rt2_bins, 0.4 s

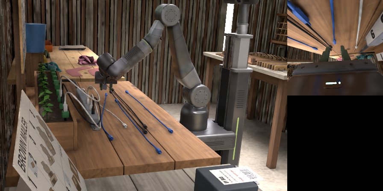R 492 -191 856, -14 -69 -71, 98 -20 0, 36. Base. Camera 843 1543 1275, -30 -92 -25, -95 30 5

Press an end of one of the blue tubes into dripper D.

0 126 123 125 126 129 126 204 128 128 128
